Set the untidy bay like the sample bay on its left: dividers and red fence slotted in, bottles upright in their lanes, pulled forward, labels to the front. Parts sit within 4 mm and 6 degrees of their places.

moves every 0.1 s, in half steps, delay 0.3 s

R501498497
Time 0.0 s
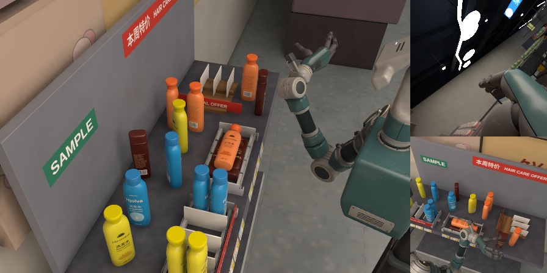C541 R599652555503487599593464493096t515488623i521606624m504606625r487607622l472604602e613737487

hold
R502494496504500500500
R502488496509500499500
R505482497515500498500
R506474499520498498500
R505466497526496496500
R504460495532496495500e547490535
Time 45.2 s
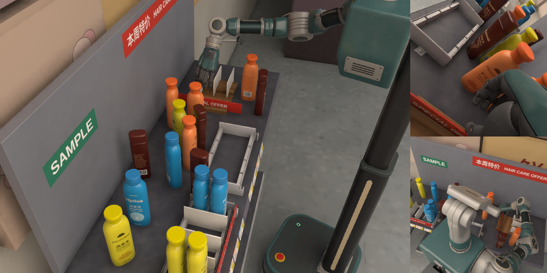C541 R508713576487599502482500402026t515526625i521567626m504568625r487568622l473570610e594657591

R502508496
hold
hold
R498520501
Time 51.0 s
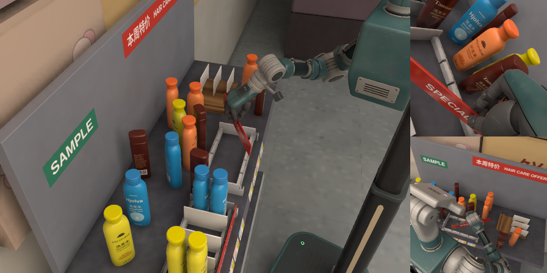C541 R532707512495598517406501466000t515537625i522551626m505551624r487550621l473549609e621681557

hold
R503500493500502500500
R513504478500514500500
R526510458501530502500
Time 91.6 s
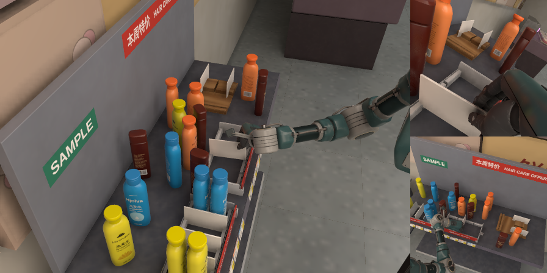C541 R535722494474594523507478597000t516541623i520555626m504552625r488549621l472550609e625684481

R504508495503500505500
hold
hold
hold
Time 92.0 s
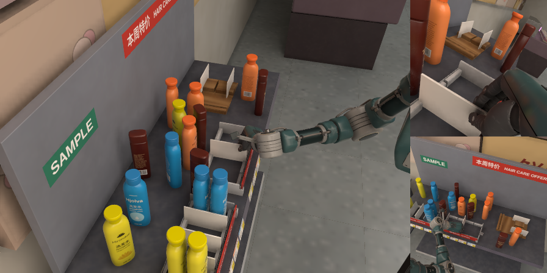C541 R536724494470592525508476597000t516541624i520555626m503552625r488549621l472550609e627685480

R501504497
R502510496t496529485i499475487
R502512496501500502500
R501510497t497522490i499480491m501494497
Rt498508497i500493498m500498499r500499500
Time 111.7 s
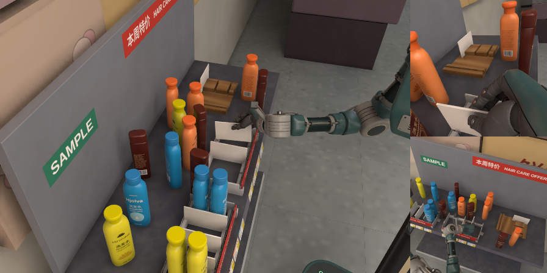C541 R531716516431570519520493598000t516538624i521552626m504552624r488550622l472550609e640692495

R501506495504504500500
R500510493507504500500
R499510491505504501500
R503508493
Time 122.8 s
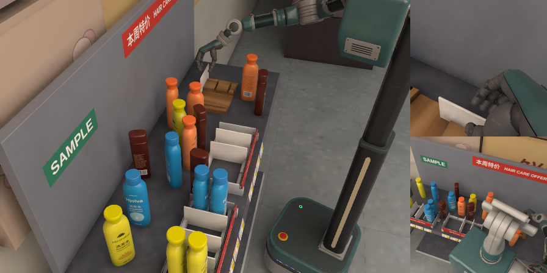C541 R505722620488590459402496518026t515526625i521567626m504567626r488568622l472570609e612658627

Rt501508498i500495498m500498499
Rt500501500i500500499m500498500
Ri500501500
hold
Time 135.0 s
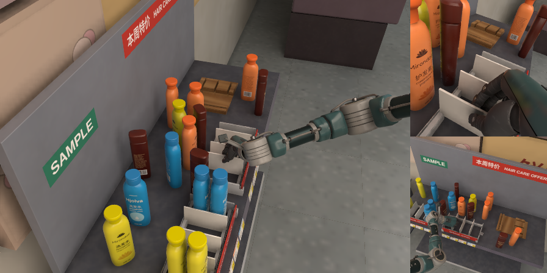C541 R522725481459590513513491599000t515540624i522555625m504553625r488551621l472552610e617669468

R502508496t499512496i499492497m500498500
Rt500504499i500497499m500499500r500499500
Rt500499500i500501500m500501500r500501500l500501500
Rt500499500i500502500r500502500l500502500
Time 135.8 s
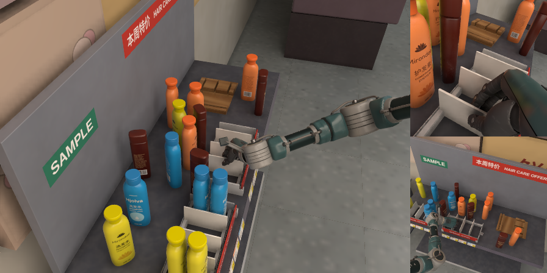C541 R522727480458590514513491599003t515538625i522557625m504555625r488552622l472553610e617669467

Ri500504500r500508500
Rl500507500
Ri499500500
Rr500501500l500501500
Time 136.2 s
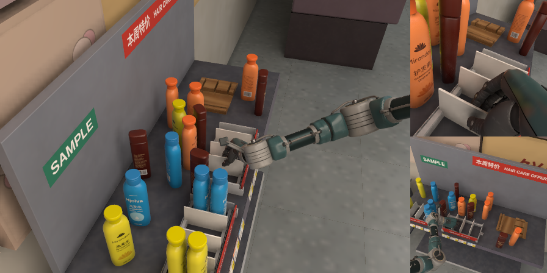C541 R522728480459590514513491599014t515533625i522562625m504561625r488559622l472561610e617670467

hold
hold
hold
hold
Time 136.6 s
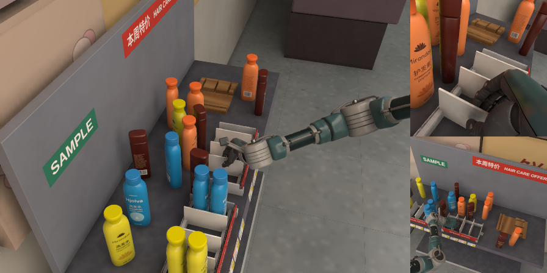C541 R522728480459590514513491599017t516531625i521563625m504563625r488563622l472566610e617670467

R501480497t499497500i500502500m500502500r500503500l500502500
R501460497t499495500i500504500m500505500r500505500l500505500e497486514
R505450497e500484519
R512454493e504488518
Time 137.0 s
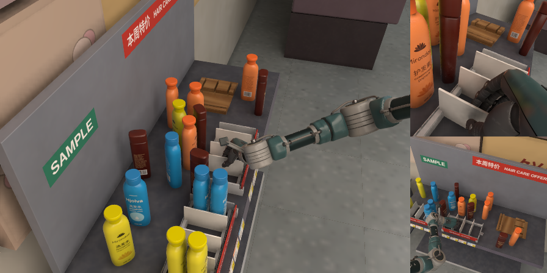C541 R522727480459590514513491599017t516531625i521563625m504563625r488563622l472565610e617669467

R529468489
R547484485
R565496480
R572498479
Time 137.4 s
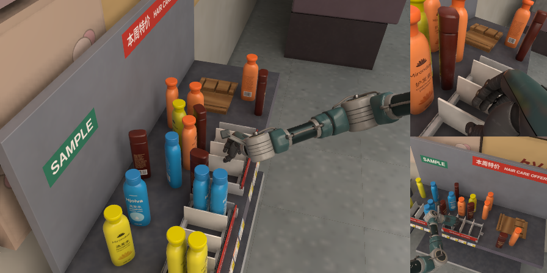C541 R524718480459590514513491599026t515526625i521567625m504568625r488568622l472570610e619667472

R563500479500502500500e544506517
R544502484
R522500491
hold
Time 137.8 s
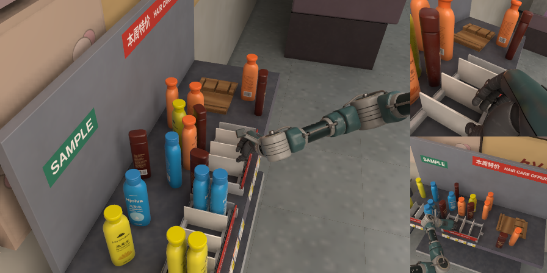C541 R537717476459590514513491599026t515526625i521567625m504568625r488568622l472570610e630670476

hold
hold
hold
Rt500499500i500502501
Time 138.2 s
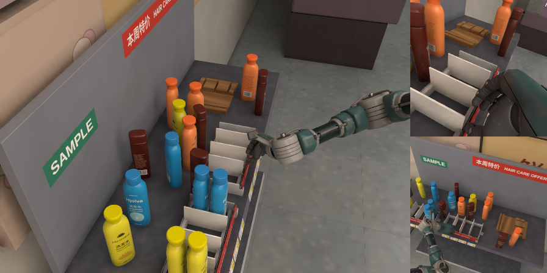C541 R541717475459590514513491599026t515526625i521567625m504568625r488568622l472570610e632670476

Rt500491501i501512502m500506501r500495498l500499499
Rt500478501i502522502m501519502r501479485l503486495
Rt501469500i502532499m502529502r502473467l506472480
Rt501471498i502527497m502530500r502479451l507471462
Rt501481497m501522498r502491464l502482460
Ri501506498r501500479l501497474
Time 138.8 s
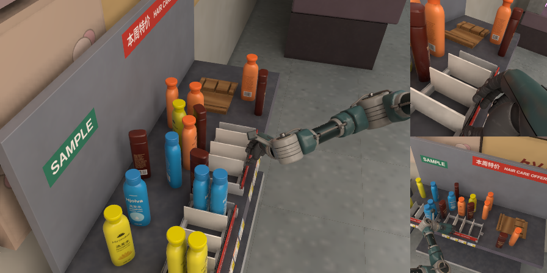C541 R541717475459590514513491599054t514512626i522583628m504579627r488554613l474562607e632670476

Rl500502488
Rr500501496l500501494
R491492494500492500500t500505501i500495500m500494499
R478480491498478504500t499511501i500490500m500489499l501500498
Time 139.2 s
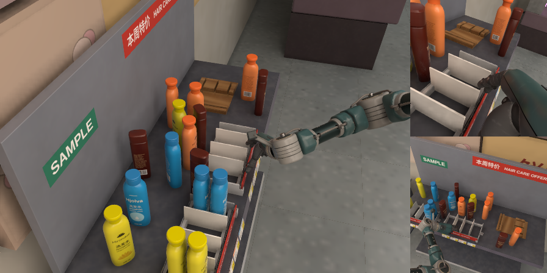C541 R541717475459590514513491599096t515488623i524604625m506606626r490540569l478538564e632670476

R459464488494460506500t499508501i500490500m500489500
R444450483491444508500t500506500m500494500
R431438480489434509500t500504500i500500499m500495500e504450545
R427436477488430510500m500498500e497444544
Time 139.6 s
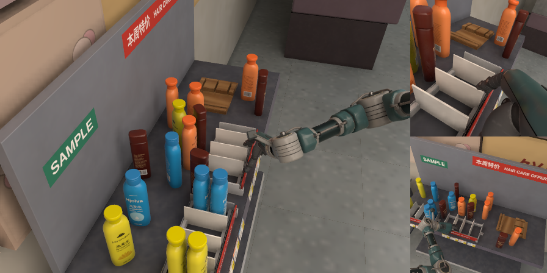C541 R538714474456590508503492600086t515496624i524595627m506599625r490540566l479539560e633667479

R424434477488430510500t500509501i500497500m500495500r500500498l500500498e491442539
R425436474488430510500t500501500i500499500m500499500r499500500l500499500e480442532
R427436475488432510500l500500501
R433442476489436509500i500502500r500500501l500500501
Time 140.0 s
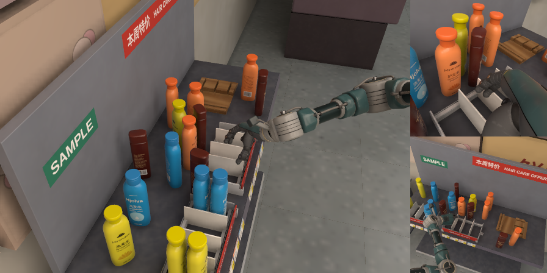C541 R524702469453586480458499591077t515500624i524593625m506593625r490540566l479539560e633657487

R438446480491444508500i500501500
R450456484493454507500
R464466487494468506500
R483482492495484503500
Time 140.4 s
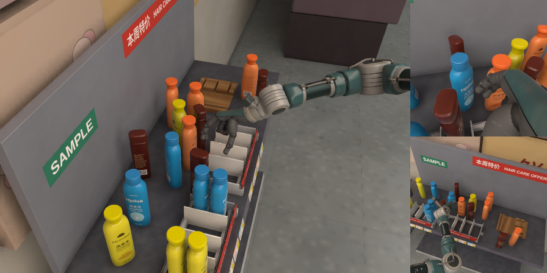C541 R509690463464580453422501562075t515501624i524592626m506592625r490540566l479539560e625645491

hold
R502500496500500500500
hold
hold
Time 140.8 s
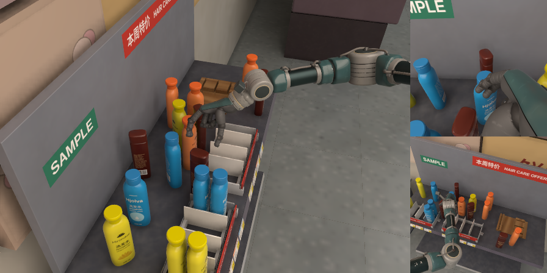C541 R503684461471577443411500546076t515501624i524592626m506592625r490540566l479539560e620640491

hold
hold
hold
hold
R500514488t500504500i500497500m500496500
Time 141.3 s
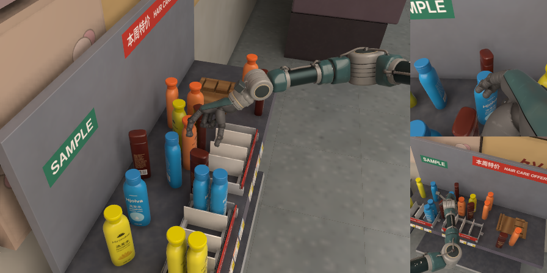C541 R503685461471577443411500546076t515501624i524592626m506592625r490540566l479539560e620640491

R497528483501502502500t500505500i500496500m500495500
R493542478t500505500i500496500
R492544476t500503500i500499500
R494538480t500511500i500495500m500495500r500500498l500500498e489514486
R496526486t500503500m500497500r499500500l501500500
R497514492t500504500m500495500r500500501
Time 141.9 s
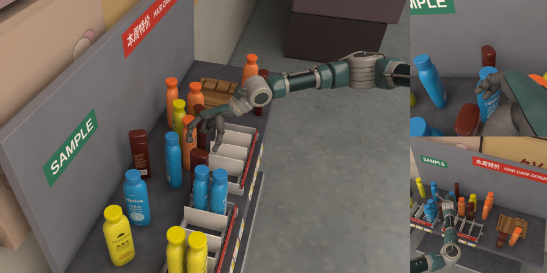C541 R502691459470577444412500547067t515506624i524588625m506587625r490540566l479539560e618645488

R500508493t500501500i500499500m500499500r500500501l500500501
R500502496t500508500i500497500m500496500r500500499l500500499
R501500494t500501500i500498500m501499500r500500499l500501500
Rt500505500i500497500m500497500l500500499
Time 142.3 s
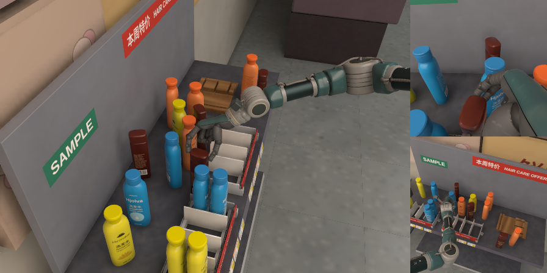C541 R501696457470577444412500547057t515511624i524584625m506583625r490540566l479539559e617646486

Rt500498500i500499500m500499500r500500501l500500501
Ri500497500m500501500
Rt500507499m500496499r500500499l501500500
Rt501517497i499492499m500492498r500500497l501500497
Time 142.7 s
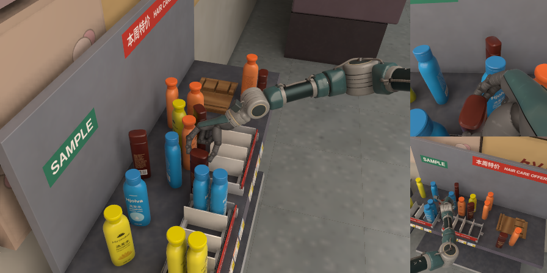C541 R501696456470577444412500547054t515513625i524581626m506582625r490540566l478539560e617646486

Rt502524496i499489499m500488498
R501494497i499488499r500500497
R501474497500504500500t502523496i499487498m500488498r500500497l501500497
R501448494500508500500
R503422493500524500500r500500497
R506408494500542500500r500500497l500500498
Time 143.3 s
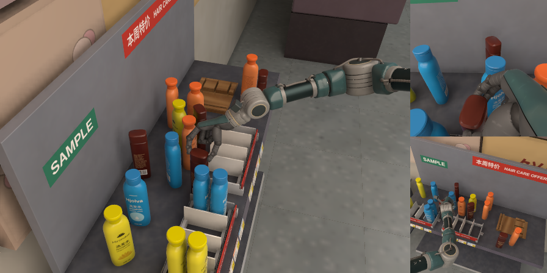C541 R501696456470577444412500547049t515516624i523580626m506580625r490540563l479539557e617646487

R512410504501556502500
R518424514501564502500e498504497
R532452536501568502500r500501498l500501498e503508498
R546476558501570502500e509512499
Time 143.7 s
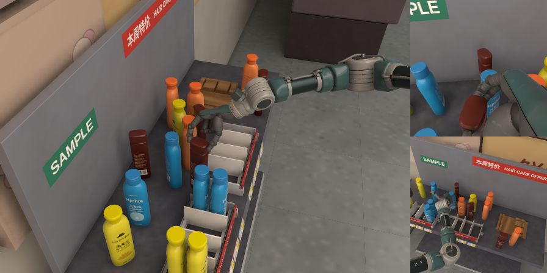C541 R501680456459577452424500565049t515516624i523579625m506579625r490540559l479539554e619645488

R557494573500572500500e513516499
R560498576500572500500r499501499l500501499e508514497
R558500574500570500500e501512494
R555502572500568500500e495510492
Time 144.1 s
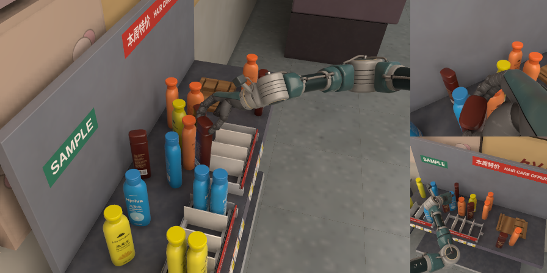C541 R508672467441577477463499593049t515516624i523579625m506579625r491540557l479540552e621647488

R546502558501556497500r500502499l500501500e490504492
R534502543501542497500
R519500523501524497500
R509500506
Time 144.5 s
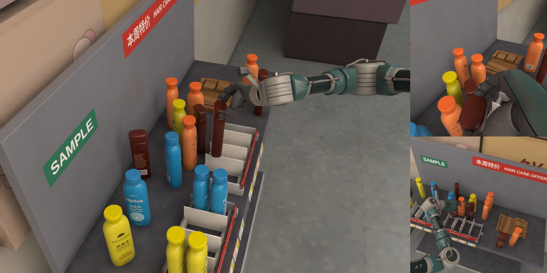C541 R519672484436577508511499599049t515516624i523579625m506579625r490541556l478541551e621649487

R503500498500502500500
hold
hold
R501504494502502499500
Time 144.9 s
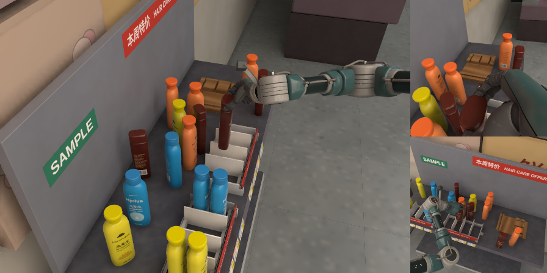C541 R523672489439578517525499597049t515516624i523579625m506579625r490543556l478542551e620649486

R502512492
R500516488
R500518488
R499538491500502500500
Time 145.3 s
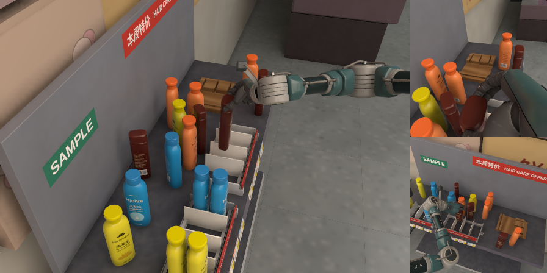C541 R523673489439578518526499596049t515516624i523579625m506579625r490543556l478542551e620650486

R501566494e504524488
R502582496502500499500e509528487
R502580499e510526486
R502562496e506522487
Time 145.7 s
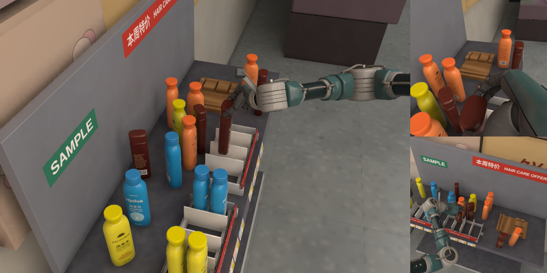C541 R522680488440578518527499596049t515516624i523579625m506579625r490543556l478542551e620654484

R502538496e504514491
R501518494e500506496
R501510497t502520496i500491499m500490498
Rt501508499i500496500m500496499
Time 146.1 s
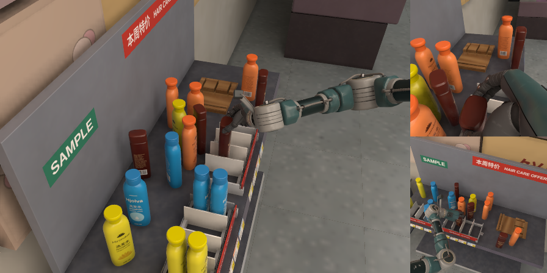C541 R523696488440578518527498596049t515516624i523579625m506579625r490543556l478542551e622658481

Rt499500500i499500500m500501500
Rt499499500i499501500
Rt499498500i499501500m500502500
Rt499498500i500502500m500502500
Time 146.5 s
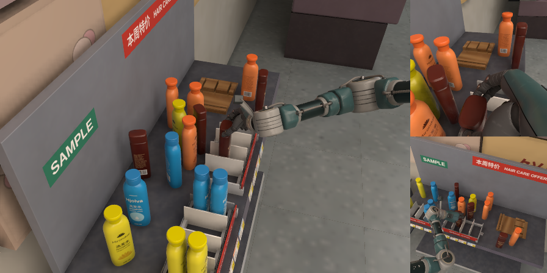C541 R523697488440578519527498596051t515515624i524580625m506580625r490543556l478542551e622659481

Rt500496500i500504500m500504500
Rt500493500i500508500m500507500r500499502l500500503
Ri500506500r500498506l501498505
Ri500503500r500499505l500498503
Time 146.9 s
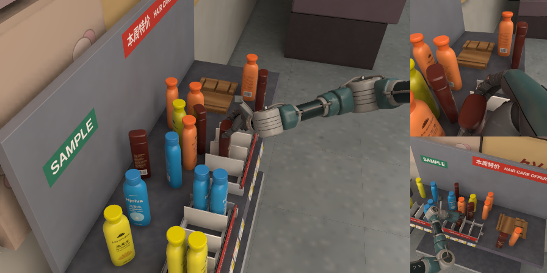C541 R523698488440578518527498596056t515512624i523583625m506583625r490543556l478542551e622659481

Rt500499500i500499500m500500501r500497504l501498505
Rm500499500r500498503
Rr500499503l501499504
Rr500500502
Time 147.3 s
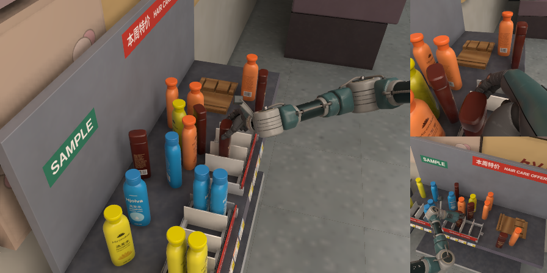C541 R523698488440578518527498596068t515506624i523589625m507589625r490541561l478540555e622659481

Rr500500502
Rr500500502
Rr500501501
Rr500501501
hold
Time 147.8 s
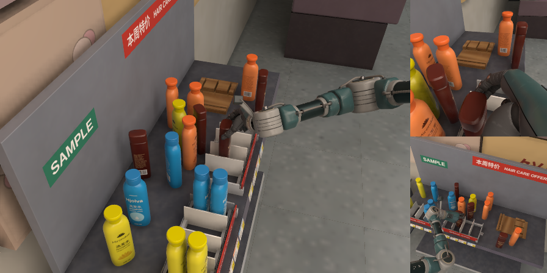C541 R523698488440578518527498596067t515506624i523588625m506588625r490539565l479539559e622659481

hold
R508480495t500499500m500501500
R515462493t500497500i500503500m500503500
R514454500499494503500t500495500i501504500m500505500
R506458513499486503500
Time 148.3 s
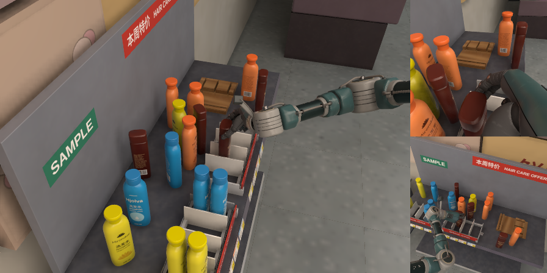C541 R523697488440578518527498596067t515506624i523588625m506588625r490540566l479539559e622658481

R488470534499472506500i500502500m500502500
R467484554499460510500e541470538
R455492571499450513500e543464539
R450494579497444514500e538462535
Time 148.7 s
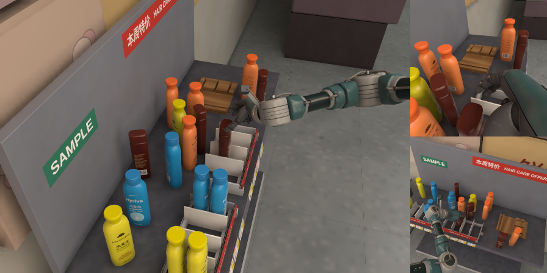C541 R524688490437576511517499599076t514501624i524592625m507592625r490540566l479539559e627655486

R450492579497442514500
R453494572497446514500
R462492557497456511500
R474492542500470507500
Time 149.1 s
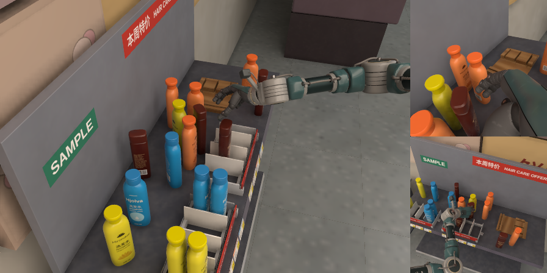C541 R513687505431570484479501598076t515501624i523592625m507592625r490540566l479539559e634648493

R488492522501484506500
hold
hold
hold
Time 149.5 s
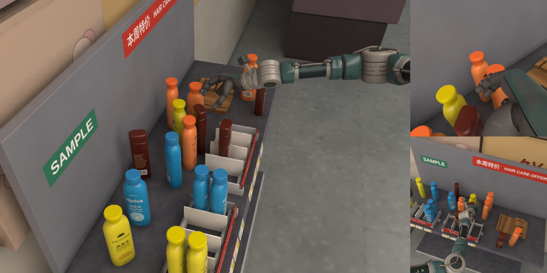C541 R507686514432565467457500590076t515501624i523592625m507592625r490540566l479539559e631641495

hold
hold
hold
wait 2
R494512490500504500500t500505500i500495500m500495500
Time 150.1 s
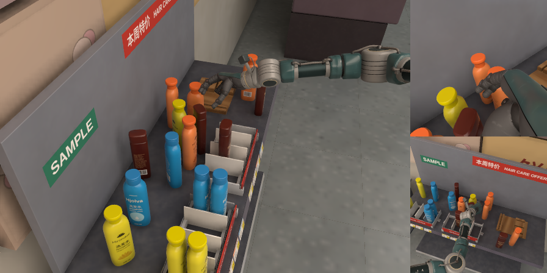C541 R507685514431565467457500590076t515501624i523592625m507592625r490540566l479539559e632641495

R487528487500506500500
R479540482500506500500
R478542483501506502500t500504500m500498500
R483536485t501511500i500495500m500494500r500500498l500501498
R488524489t500504500i500497500m500497500r499500500l500501500
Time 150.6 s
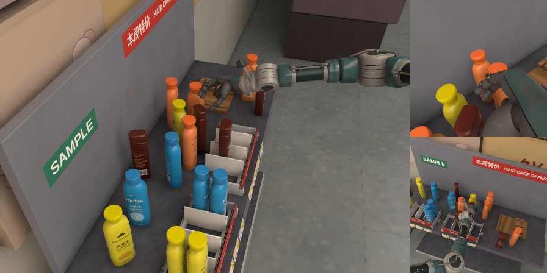C541 R505690513430565469460500592067t515505624i523588625m506588625r490540566l479539559e628645492

R494510494t500504500i500495500m500495500r500500501l500500501
R496506493t500503500i500498500m500498500r500500501l500500501e488496496
Rt501511499i500495500m500494499r500501498l500500498
Rt501518497i500491499m500491498r500500497l501500497
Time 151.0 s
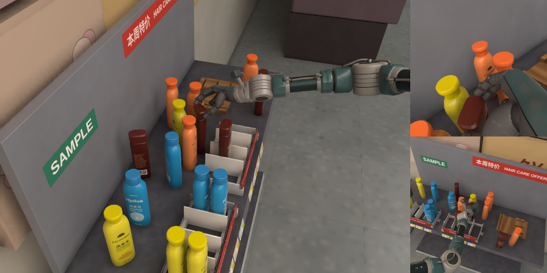C541 R501696511430565471461500592057t515512625i523584625m506584625r490540566l479539559e625650489

Rt501511498i500494499m500494499r500500497
Rt500508499r500500497l501501497
Rt500505500i500496500m500496500r500500497
Rt500504500i500497500m500497500r500500497l500500498
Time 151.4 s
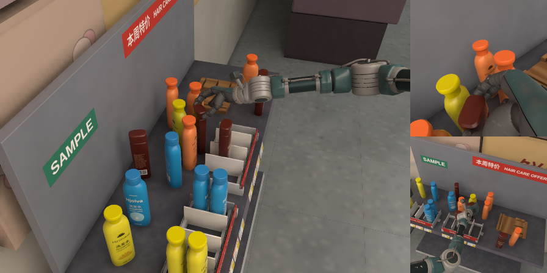C541 R501697511429565471461500592050t515516624i524581625m507581625r490540563l479539557e624649489

R502496496t500503500i500498500m500498500r500501498l500500498
Rt500503500i500499500l500500499
Rt501502500m500499500r500501501l500500501
Rt501502500
Rt501501500r500500503l500500502
Ri499500500l500500502
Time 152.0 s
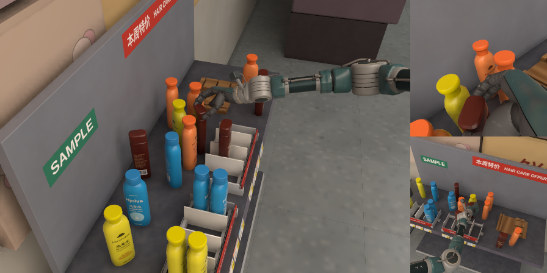C541 R501697511430565471461500592053t515514624i524581625m507581625r490541561l478540555e624649489

Rt501507499i499497500m500497500
Rt501515498i499494500m500493499r500500499l501500500
Rt502523496i499489499m499489498r500500497l501500498
Rt502523496i499488499m499488498
R502484496t502524495i499487498m499487497r500500497l500500498
R502462496r500500497l500501498
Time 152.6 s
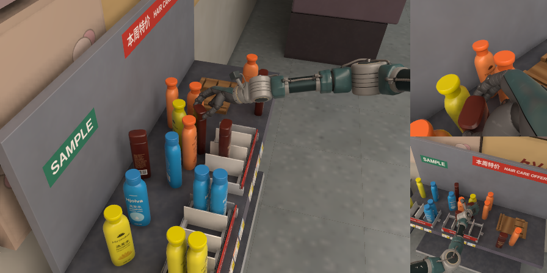C541 R501697511429565471461499592050t515516624i523581625m506580625r490541562l479540556e624649489

R501432497500504500500m500488497l500501498
R501408494500510500500r499501498l500501498
R510402496501516502500e510470520
R524416504501518502500
